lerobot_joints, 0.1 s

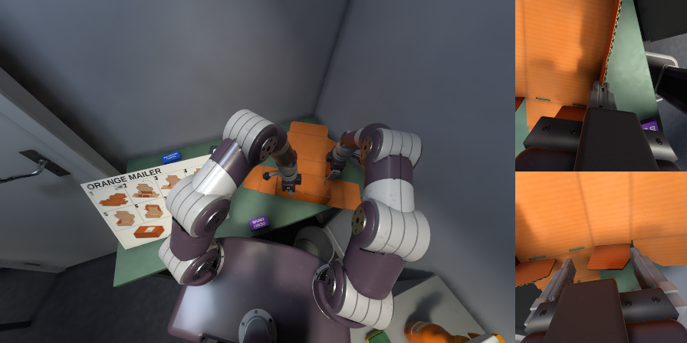R joints 5 38 26 72 1 35 -96, 565 -229 853, 16 0 -99, 99 0 16, 94. L joints -29 29 25 95 27 26 -85, 406 -57 848, 1 -24 -97, -100 1 -1, 3. Torso joints 652. Base. Head 12 54. Camera 11 15 1518, 57 12 -81, 20 -98 0
{"right_j1.pos": 4.9, "right_j2.pos": 37.6, "right_j3.pos": 25.8, "right_j4.pos": 71.8, "right_j5.pos": 1.0, "right_j6.pos": 35.5, "right_j7.pos": -95.6, "right_grip.pos": 100, "left_j1.pos": -29.3, "left_j2.pos": 29.0, "left_j3.pos": 24.8, "left_j4.pos": 95.0, "left_j5.pos": 26.9, "left_j6.pos": 26.5, "left_j7.pos": -85.3, "left_grip.pos": 3, "t1.pos": 651.6, "forward.pos": 0.0, "left.pos": 0.0, "turn_left.pos": 0.0, "pan.pos": 11.6, "tilt.pos": 54.4}

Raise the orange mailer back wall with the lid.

{"right_j1.pos": 5.0, "right_j2.pos": 34.0, "right_j3.pos": 26.4, "right_j4.pos": 75.3, "right_j5.pos": 0.4, "right_j6.pos": 38.0, "right_j7.pos": -95.3, "right_grip.pos": 100, "left_j1.pos": -29.6, "left_j2.pos": 30.5, "left_j3.pos": 25.2, "left_j4.pos": 94.5, "left_j5.pos": 27.0, "left_j6.pos": 25.3, "left_j7.pos": -83.9, "left_grip.pos": 0, "t1.pos": 650.4, "forward.pos": -0.1, "left.pos": 0.0, "turn_left.pos": 0.0, "pan.pos": 11.5, "tilt.pos": 54.4}
